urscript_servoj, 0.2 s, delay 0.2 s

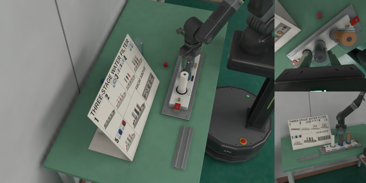R joints -51 32 101 0 46 -99, 371 280 151, 0 0 -100, -51 -86 0, 54. Torso joints 509. Base. Camera 303 1333 1248, 19 -58 -79, -96 -29 -1
servoj([-0.8857, 0.5600, 1.7712, 0.0059, 0.8094, -1.7218])
rq_move(129)
set_torso([0.509])
set_base([0.000, 0.000, 0.0000])

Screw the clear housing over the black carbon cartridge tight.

servoj([-0.8857, 0.5588, 1.7744, 0.0060, 0.8073, -1.3940])
rq_move(152)
set_base([0.000, 0.000, 0.0001])
